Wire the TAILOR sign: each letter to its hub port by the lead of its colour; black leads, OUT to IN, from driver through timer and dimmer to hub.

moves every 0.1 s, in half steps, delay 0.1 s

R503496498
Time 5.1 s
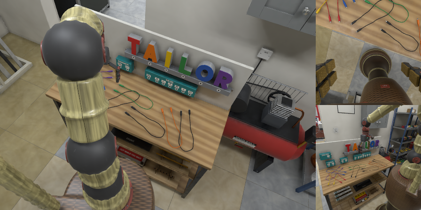C556 R451696411500600499600500496132e466574322

R502500496
R502510496e498516508
R501526497e499532506
R501540497e500546507
R502550499e499548510
R503552498e498548511
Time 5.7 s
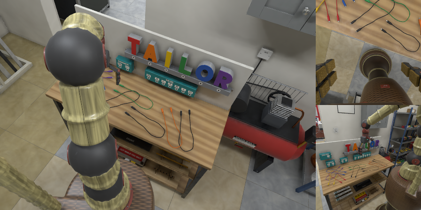C556 R451702411500600499600500496132e466579322

R503546498e498548508
R503544498e499548506
R502542496e499548506
R502542496e499546506
R502540499e500546507
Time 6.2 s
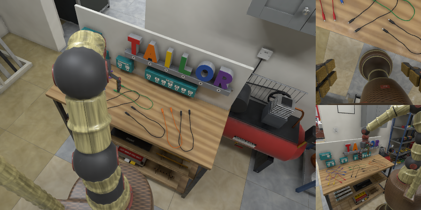C556 R451715411500600499600500496132e466591323

R502540499e500546507
R502540499e499546506
R502540496e499546506
R502540496e499546506
R502536496e499544503
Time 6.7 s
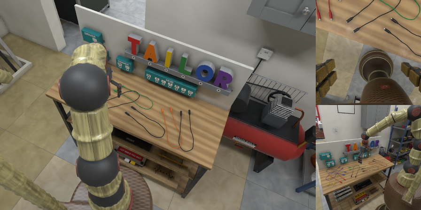C556 R451727411500600499600500496132e466604323

R502522499e500538500
hold
hold
hold
hold
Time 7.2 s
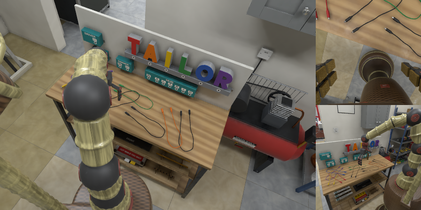C556 R451731411500600499600500496132e466609322

hold
hold
B501504495
B505513483
B511526465
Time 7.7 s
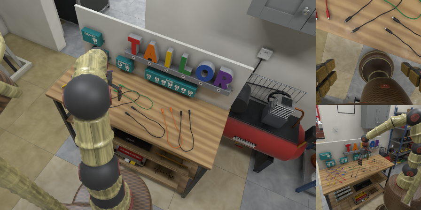C556 R451731411500600499600500495132e465609323

B516537449
B520546437
B523552430
B524554427
R502498496 B523551430
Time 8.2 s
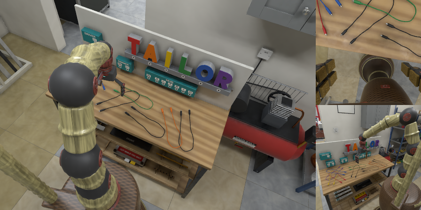C556 R455731423500600499598500478132e454609333

B520545439
B516536452
B510524468
B504511485
hold
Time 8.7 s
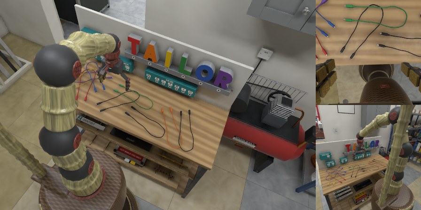C556 R461732434500600499591500460132e443609345

hold
hold
hold
R501508520501484498460
R508518537503466500460
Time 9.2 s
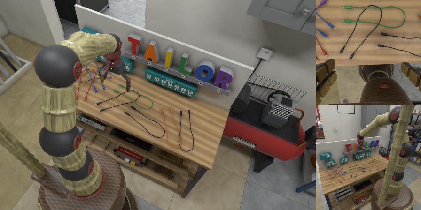C556 R462731434500600499591500459132e443609346

R511530557506448499460
R515538572506438499500
R514540578508430499460
R512542580510428500460
R512540580509426501460
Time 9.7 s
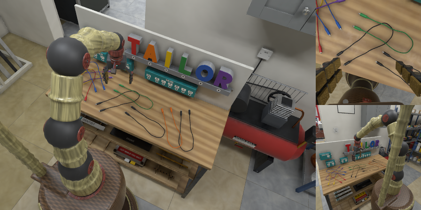C556 R464741451500600503600500509106e447615364

R515540579509426501460
R515542579508428503460
R515544576508428503460
R513546572508430503460
R510548563507436505467
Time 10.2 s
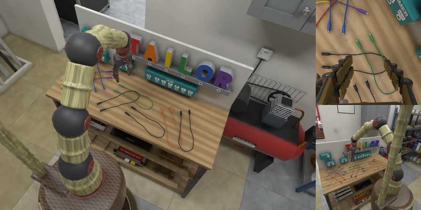C556 R467751470494600506578501562065e451624379

R508548545505450503500
R506544526505468503500
R503526510504484501500
hold
hold
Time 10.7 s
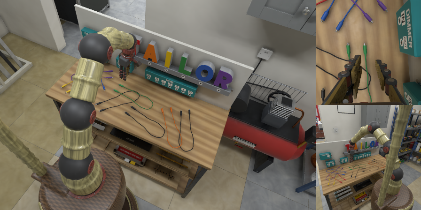C556 R469763481489599506549500587032e455634391

hold
hold
hold
hold
R502494494
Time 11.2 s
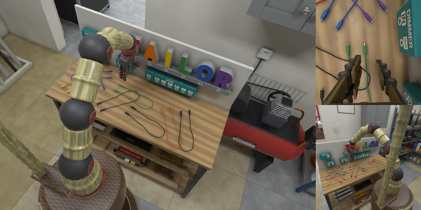C556 R469763481489599506549500587032e455634391

hold
hold
hold
hold
R498514496
R493532495500500500514
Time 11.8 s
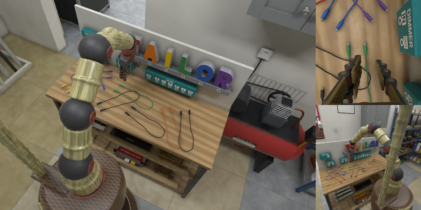C556 R469763480489599506549500587032e455634391

R489554495
R488558496502500501500
R489554495
R490540493
R493520495
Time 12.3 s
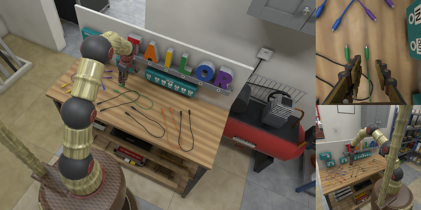C556 R466775480489599506549500587033e455639395

hold
hold
R502496497
hold
hold
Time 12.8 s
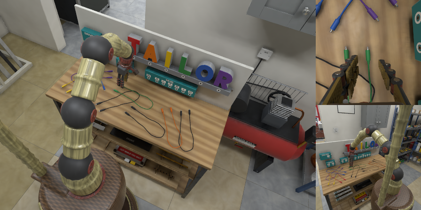C556 R465778479489599507549500587046e455641396

hold
R501512498500498500477
R501528498
R501540496
R501536498
R501524496
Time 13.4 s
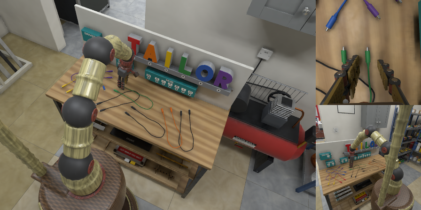C556 R466785479488599506548500588037e456644399

R501508498
R501504498500500500475
hold
hold
hold
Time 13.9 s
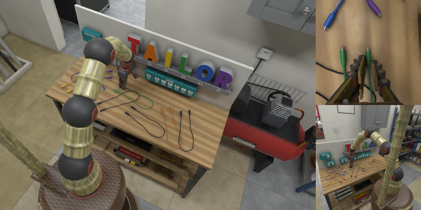C556 R465787479488599505548501587012e456646401

hold
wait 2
R501500498
hold
hold
R501472498
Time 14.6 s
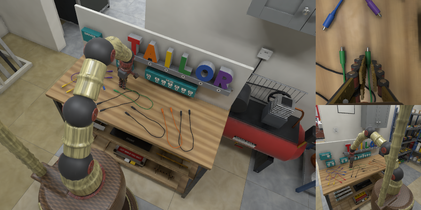C556 R465787479489599505549501587011e456646400

R502442497502504501500
R503404495502510501500
R502386490502516501500
R502376490500522500500
R505376489499524502500
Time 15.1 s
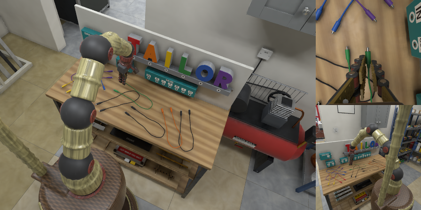C556 R466768479489599508555499583011e454634390

R506376487499524502500
R509376487499524502500
R509376484500524500500
R508378481500524500500
R508376481502524501500
